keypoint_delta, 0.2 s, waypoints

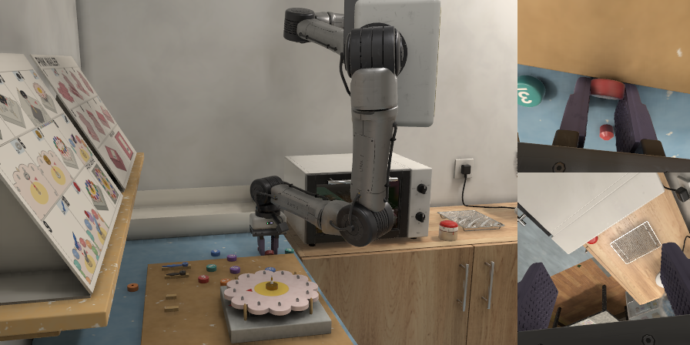R 451 54 1896, 0 100 0, 27 0 96, 94. L 21 523 1377, 0 100 0, -98 0 -20, 25. Base. Camera 542, 0 21 98, 100 1 0

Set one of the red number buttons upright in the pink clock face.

R500500500 L504480487505500514487500511
